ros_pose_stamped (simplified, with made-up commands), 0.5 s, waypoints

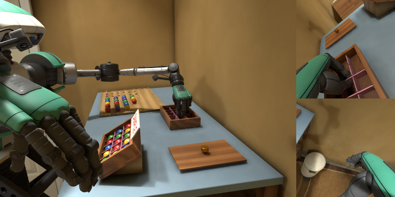R 519 -377 216, 0 0 -100, 100 0 0, 96, tips 15 -12 123, 21 106 124, 4 106 125, -13 107 122, -28 104 102. L 648 317 33, 1 -7 -100, -39 92 -7, 0, tips 15 -40 125, 23 -53 126, 6 -54 125, -10 -40 57, -22 -42 51. Base. Camera 700 -593 377, -20 94 -28, 98 19 -5
right_pose: {position: {x: 0.5195, y: -0.3768, z: 0.2160}, orientation: {x: -0.707, y: -0.707, z: 0.000, w: 0.000}}
right_gripper: {position: 0.0960}
right_thumb: {thumb_x: 0.0150, thumb_y: -0.0121, thumb_z: 0.1231}
right_index: {index_x: 0.0211, index_y: 0.1057, index_z: 0.1242}
right_middle: {middle_x: 0.0040, middle_y: 0.1064, middle_z: 0.1253}
right_ring: {ring_x: -0.0125, ring_y: 0.1067, ring_z: 0.1216}
right_little: {little_x: -0.0281, little_y: 0.1044, little_z: 0.1022}
left_pose: {position: {x: 0.6483, y: 0.3173, z: 0.0327}, orientation: {x: 0.198, y: -0.980, z: 0.034, w: 0.001}}
left_gripper: {position: 0.0000}
left_thumb: {thumb_x: 0.0147, thumb_y: -0.0400, thumb_z: 0.1250}
left_index: {index_x: 0.0235, index_y: -0.0531, index_z: 0.1265}
left_middle: {middle_x: 0.0060, middle_y: -0.0544, middle_z: 0.1254}
left_ring: {ring_x: -0.0103, ring_y: -0.0402, ring_z: 0.0569}
left_little: {little_x: -0.0218, little_y: -0.0419, little_z: 0.0510}
base: {forward: 0.0000, left: 0.0000, turn_left: 0.000}

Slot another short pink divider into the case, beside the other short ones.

right_index: {index_x: 0.0211, index_y: 0.1056, index_z: 0.1242}
right_ring: {ring_x: -0.0126, ring_y: 0.1067, ring_z: 0.1216}
left_pose: {position: {x: 0.6388, y: 0.3234, z: 0.0648}, orientation: {x: 0.221, y: -0.974, z: 0.036, w: 0.001}}
left_gripper: {position: 0.0119}
left_thumb: {thumb_x: 0.0147, thumb_y: -0.0317, thumb_z: 0.1249}
left_index: {index_x: 0.0234, index_y: -0.0625, index_z: 0.1264}
left_middle: {middle_x: 0.0060, middle_y: -0.0631, middle_z: 0.1252}
left_ring: {ring_x: -0.0102, ring_y: -0.0411, ring_z: 0.0588}
left_little: {little_x: -0.0218, little_y: -0.0409, little_z: 0.0530}
